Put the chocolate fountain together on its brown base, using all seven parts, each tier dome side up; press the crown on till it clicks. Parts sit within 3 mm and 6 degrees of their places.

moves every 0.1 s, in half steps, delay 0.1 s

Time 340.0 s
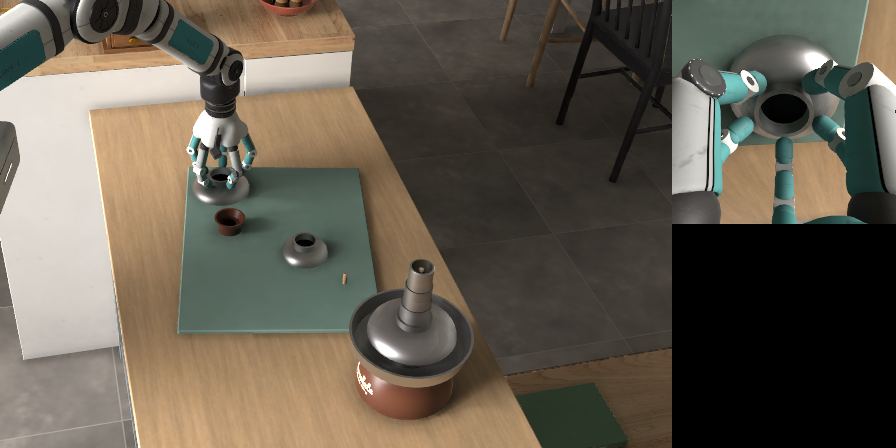C539 R464799655500600500441500581051t500466646i532490647m519527647r480528646l467490646e419674588

Rt500502500i495501500m498497500r502496500l504501500
R499498498t500503499i495501498m496495498r502497499l504501499
Rt500513495i483505492m489485492r510487493l516505493
Rt500520490i473509485m484477485r516479486l526508486
Rm484477485r516479486
R497490497t500518492i476508488m485479487r515480488l524508488
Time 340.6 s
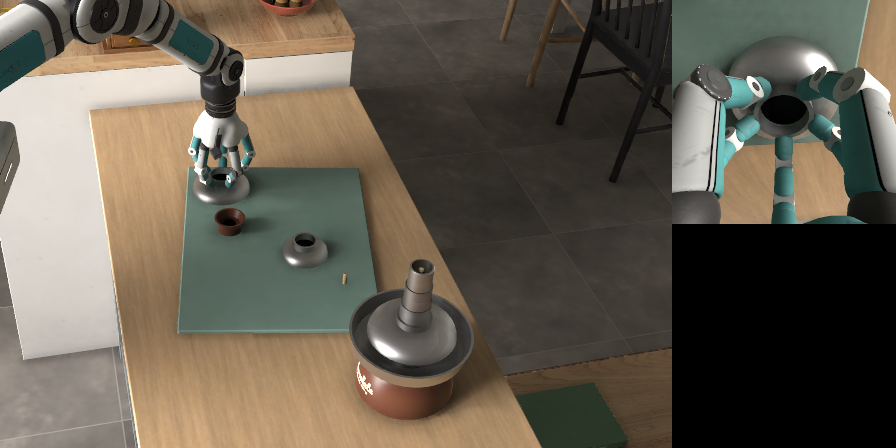C539 R464799656500600500441500581045t500469646i529491646m518525646r482525645l471491646e419674588

R499474496t500518492i475508487m485478487l524508488
R505452491m484478486r515479488l525508487
R515432474500502500500
R528420456500506500500
R541424440500508500500
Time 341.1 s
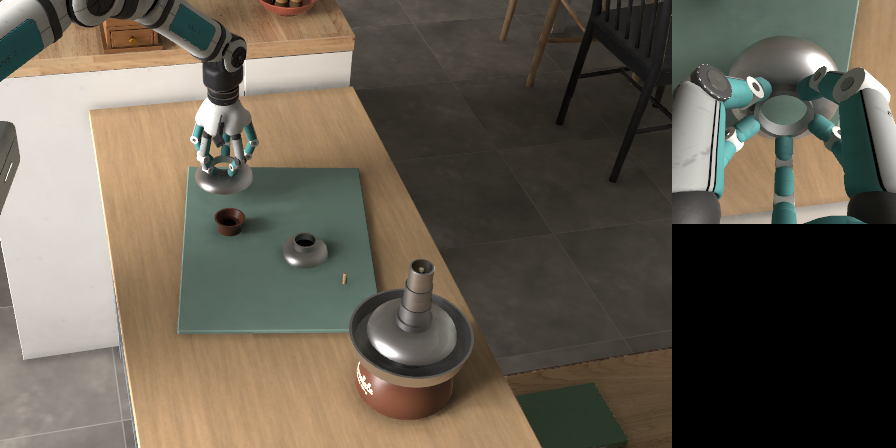C539 R468786650500600500443500582045t500469646i529491646m518525646r482525646l471491646e419662584

R549434430500512500500
R554442424498514501500m485478487r514480488l524507488
R555448420498516501500
R556452417500518500500
R556454417500520500500
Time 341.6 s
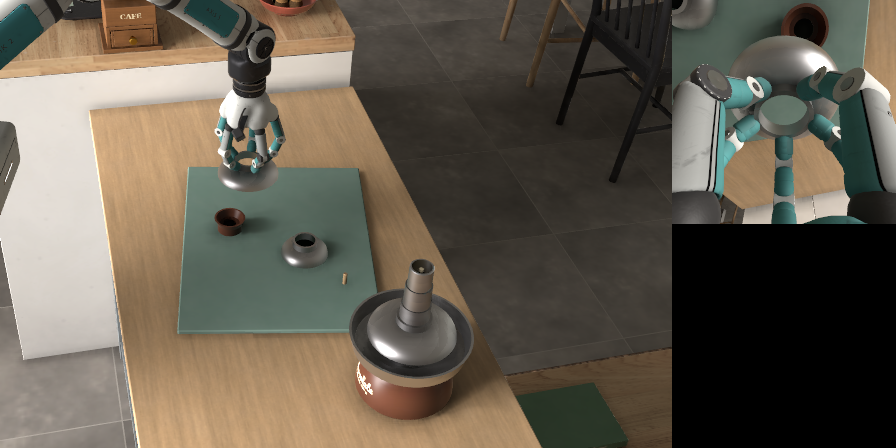C539 R482771630500600501454499589045t500469646i529491646m518525646r482525646l471491646e425647571

R557456418499520498500
R557458418497520500500
R557458416498520501500
R557458416500520500500
R557458416499520498500
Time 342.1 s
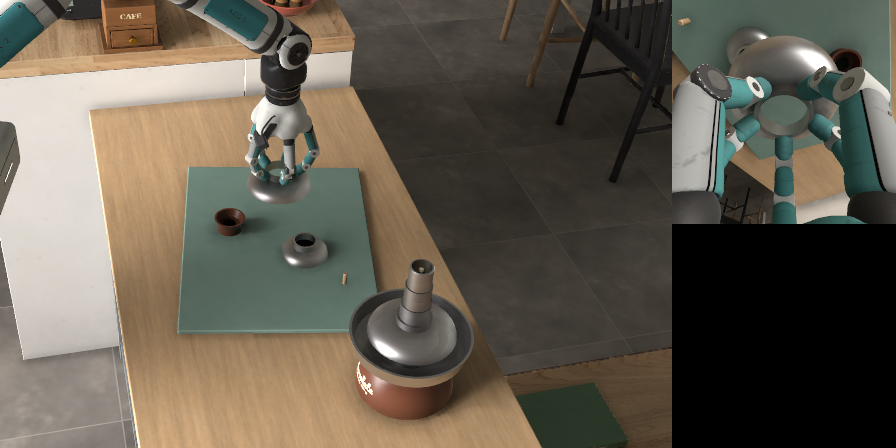C539 R498760608500600500472499596045t500469646i529491646m518525646r482525646l471491646e429639558

R557456418499520498500
R557458418500520500500
R557458418500520500500
R557458416500520500500
R557456416500520500500
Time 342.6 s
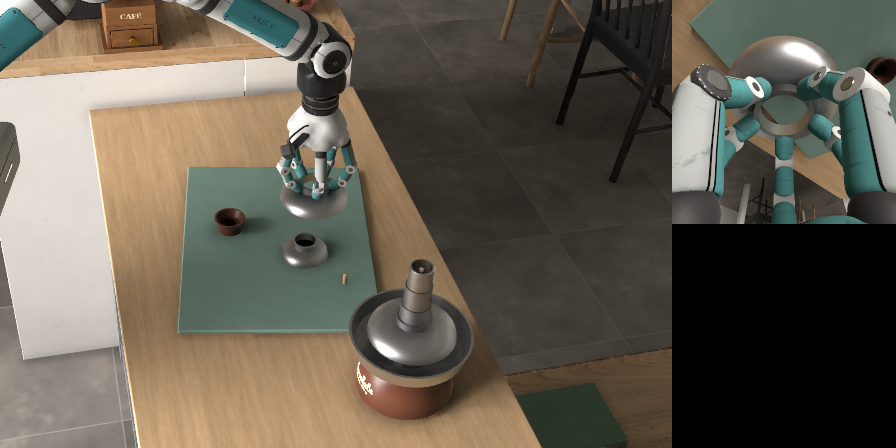C539 R513750585500600501491499600045t500469646i529491646m518525646r482525646l471491646e434636546

R557456418499520498500
R557458418499520498500
R557458418500520500500
R557458416500520500500
R557458416500520500500
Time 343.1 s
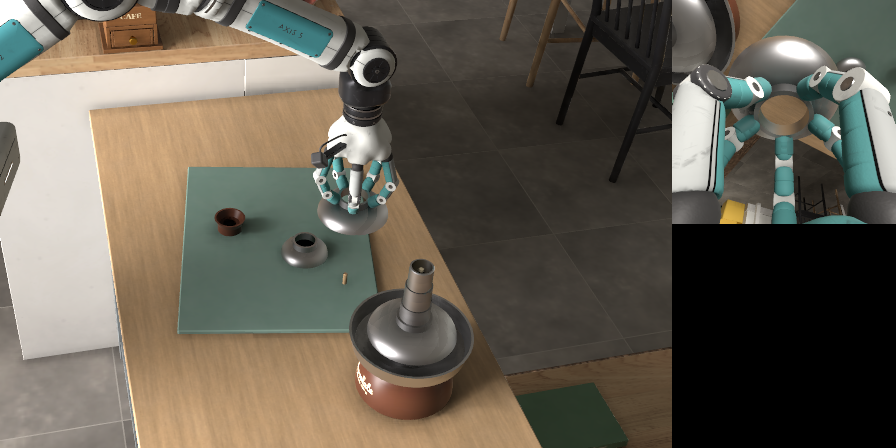C539 R529738563500600501510499600045t500469646i529491646m518525646r482525646l471491646e438637536

R557458416500518500500
R558460417499516498500
R557466416499514498500
R557474416500512500500
R552488422500508500500
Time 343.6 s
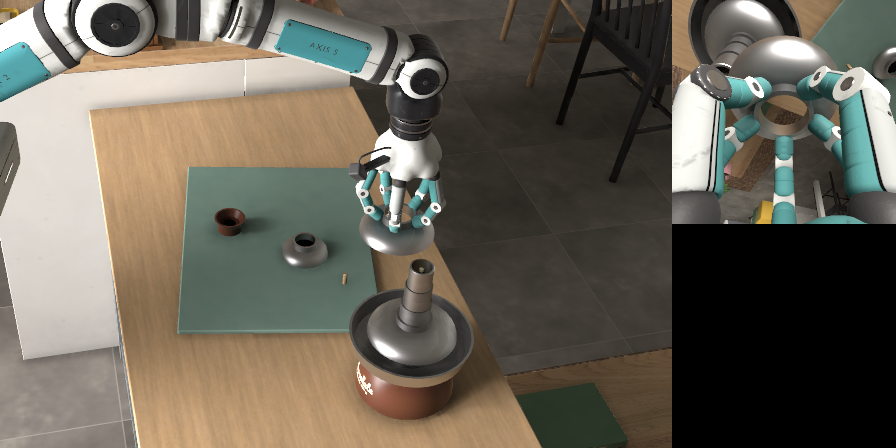C539 R545729540500600500524500597045t500469646i529491646m518525646r482525646l471491646e446645526

R541512440
R526530460499502498500
R512538480
R502532493
R496518498
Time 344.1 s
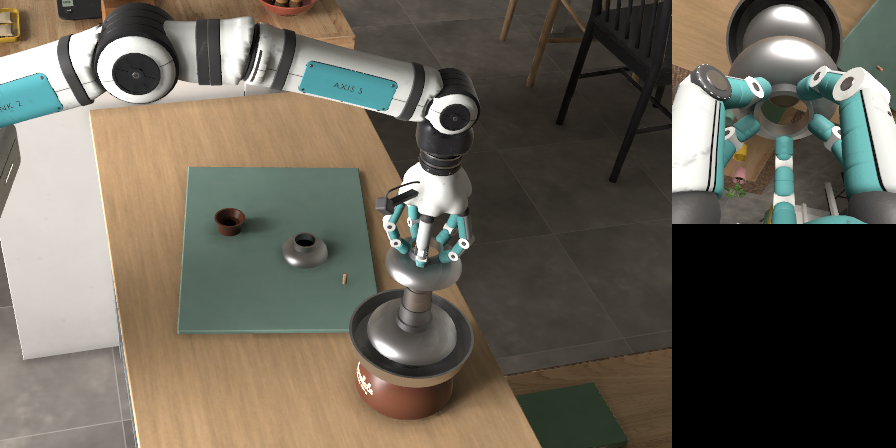C539 R552736531500600500526500596045t500469646i529491646m518525646r482525646l471491646e451656522

hold
hold
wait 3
R496496498
hold
hold
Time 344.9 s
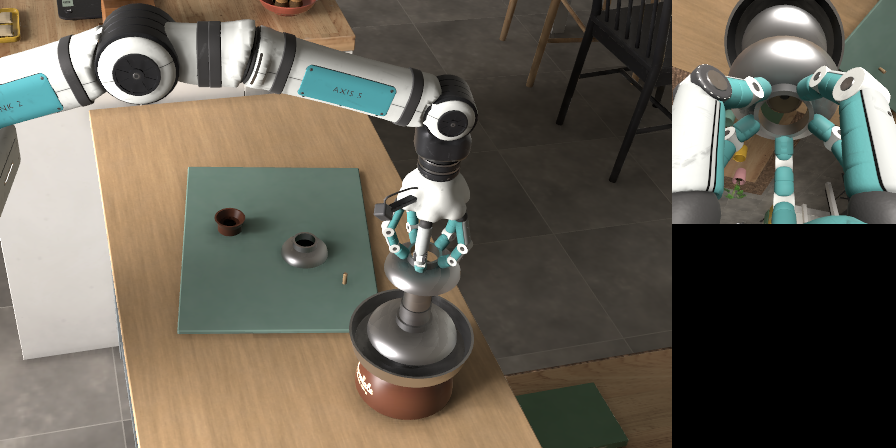C539 R552737531500600500526500596045t500469646i529491646m518525646r482525646l471491646e451655522

hold
R497506497
R497516497
R497530497
R496538498
R496546498
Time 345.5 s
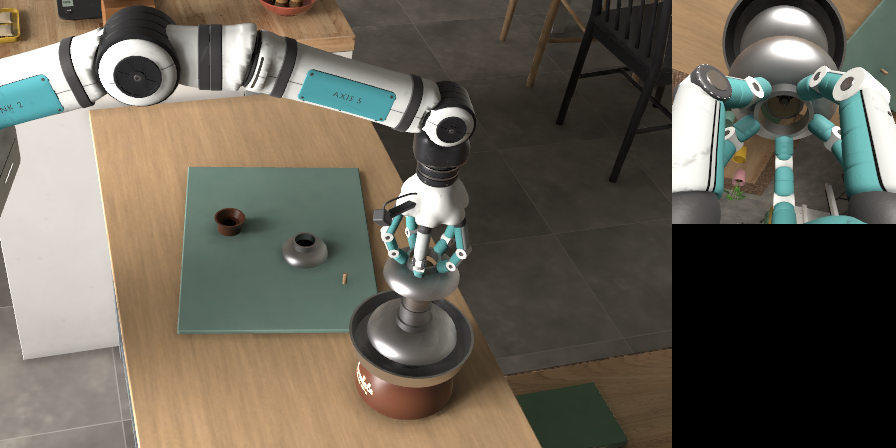C539 R552742531500600500526500596045t500469646i529491646m518525646r482525646l471491646e452657522

R497550497
R499552498i476508488l524506488
R499550498
R497542500
R496532498
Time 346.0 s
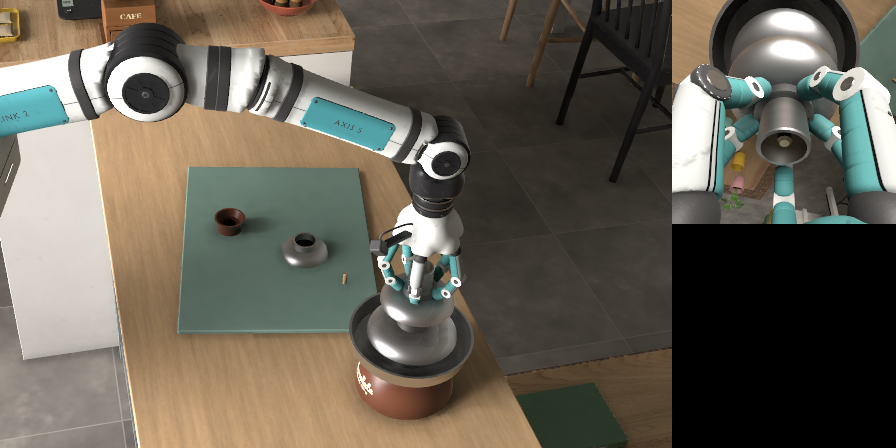C539 R552756531500600500526500596045t500469646i529491646m518525646r482524645l471490646e454664523

R497514497
R497502497
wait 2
R496500498t500509496i487504495m492488494r508490495l513503495
Rt500499500i499500500m500499500r500499500l501500500
Ri501500500m500501500r500501500l499500500
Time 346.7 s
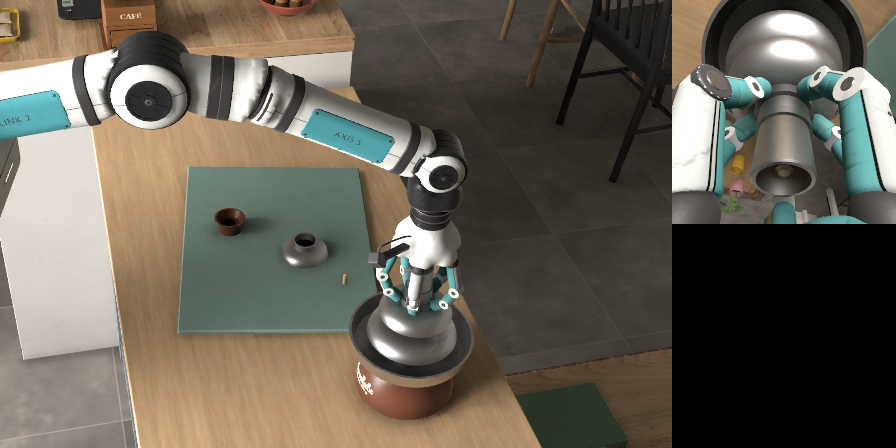C539 R552759531500600500526500596046t500469646i529490646m518525646r482525646l471490646e454665523

Rm500501500
Rt500500499i501500500m500501500r500501500
Rt500499500m501500500l500500499
Rt500495500i505498500m503504500r497503500l496498500
Rt500493501i506498500m505506500r496505500l494498500
Rt500495501i505498500m505507500l494498501
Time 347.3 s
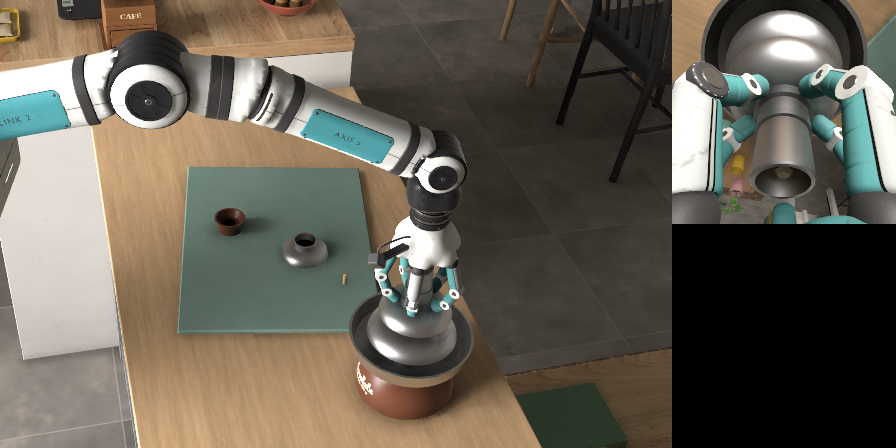C539 R552760531500600500526500596053t500465646i533489646m520528647r480528646l467489646e454665523

Rl497499500
R499488498m501501500l499500500
R497470497m500499500
R497444497m499498500l500500501
R497418497
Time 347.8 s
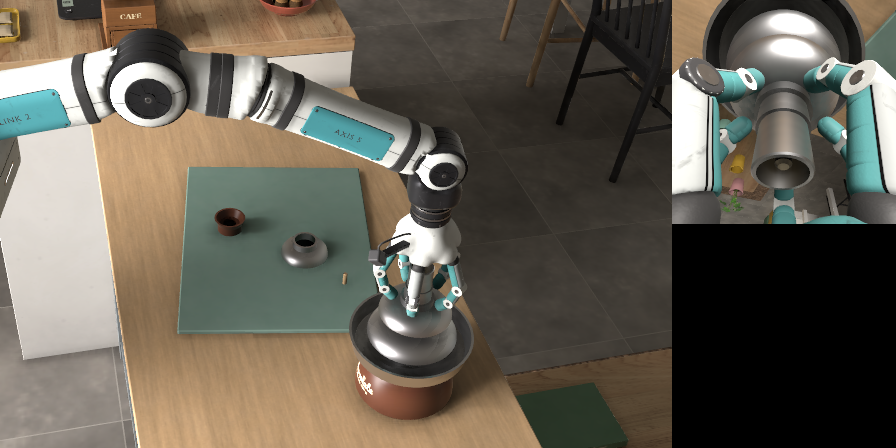C539 R551756531500600500526500596063t500461647i537488646m524533647r477532646l463488646e454661523

R496410501
R491420511499500498500
R481446527495498494500
R467476548490496485500
R456502563484492477500
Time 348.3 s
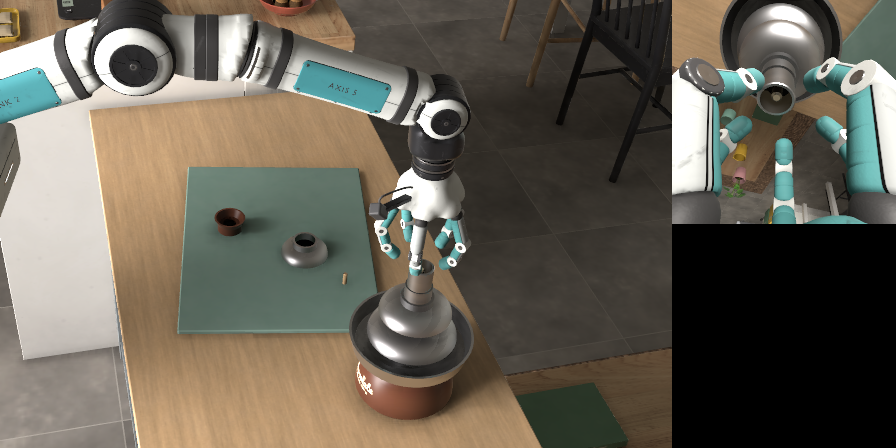C539 R549737535504600497525502597062t500461647i537488646m523531647r477532646l463488647e447647526

R451522572480488470500
R449536574479486465500
R450544571479486463500
R451546570480484464500
R453548568483484467500
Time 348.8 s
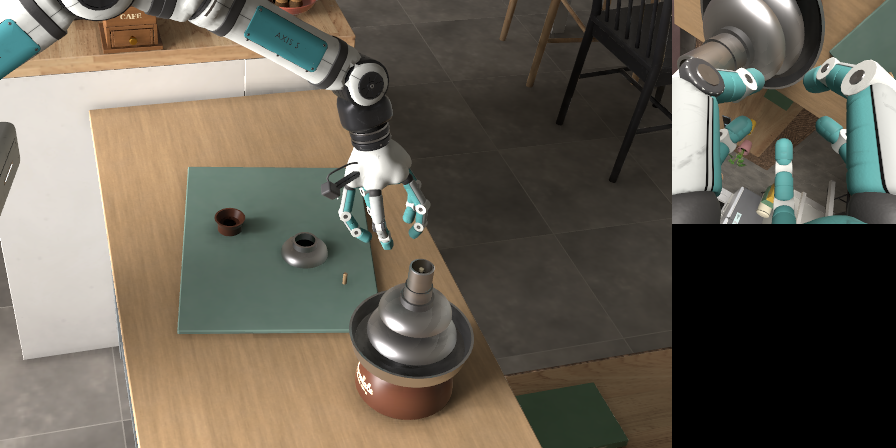C539 R538746555534592481516514598062t500461647i537488646m523531647r477532646l463488647e434633539

R454548567486484470500
R454550570490484482500
R452552574496484493500
R454554575503482510500
R454554573507482528500
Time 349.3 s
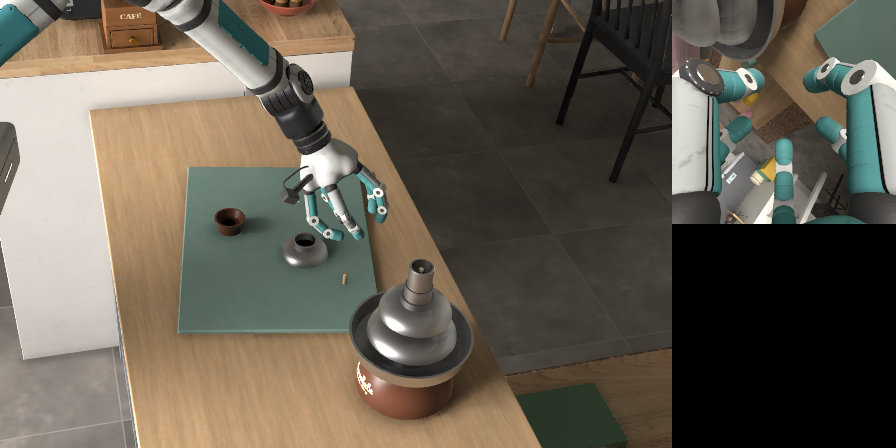C539 R526760575552583480504521598062t500461647i537488646m523531647r477532646l463488647e431636552

R458548569511484538500
R460546567512484539500
R460548567512484542500
R458550572512484545500
R458556572512486542500
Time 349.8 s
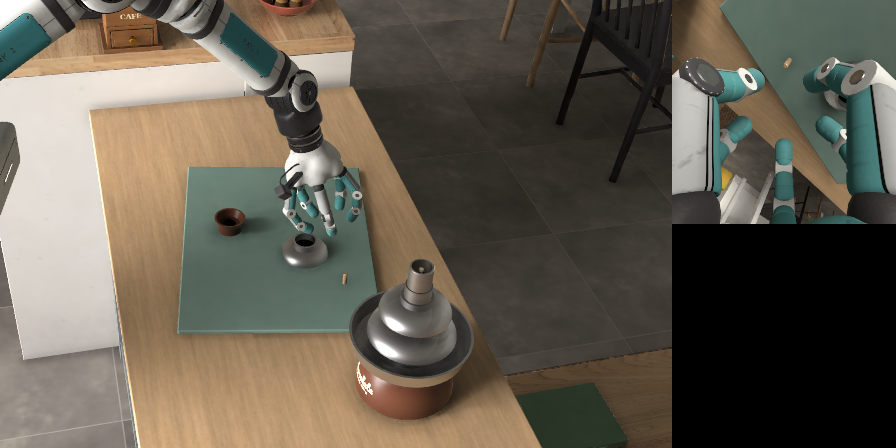C539 R515775595522597493484510598062t500461647i537488646m523531647r477532646l463488647e436649558

R461562566510488536500
R470560546506492523500
R485550523505498512500
R494530505
R497512500
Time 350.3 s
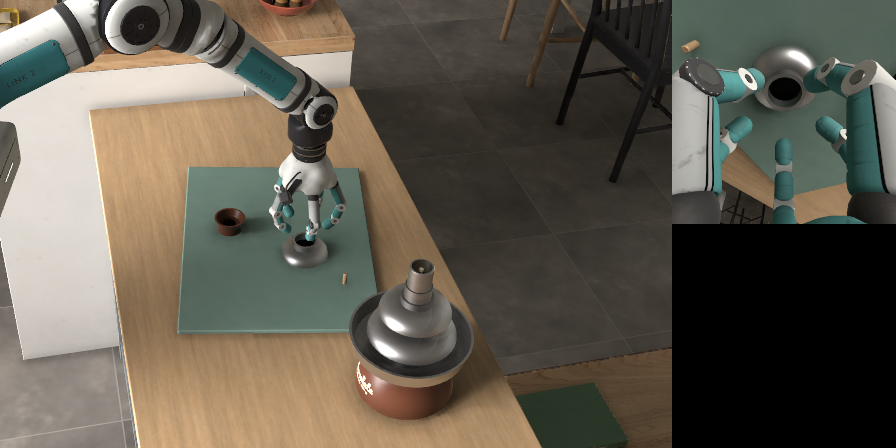C539 R507790608500600500476500597062t500461647i537488646m523531647r477532646l463488647e440665563

R499500498
hold
hold
hold
R500514500
R501532502
